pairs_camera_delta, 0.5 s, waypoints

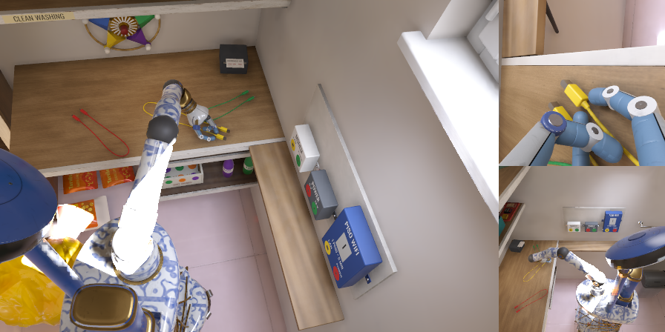R -136 -129 1650, 57 60 56, -75 10 66, 27, tips 0 29 102, 17 7 146, -16 8 146. Base. Camera 2236, 11 -51 -85

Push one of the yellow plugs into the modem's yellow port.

position x=+1 y=+1 z=+2 rotation rx=-0.1 ry=-0.1 rz=+0.0 grip=-26 thumb thumb_x=+0 thumb_y=+0 thumb_z=+0 index index_x=-19 index_y=-6 index_z=-9 middle middle_x=+17 middle_y=-7 middle_z=-9 | base forward=+0 left=+1 turn_left=+0.0
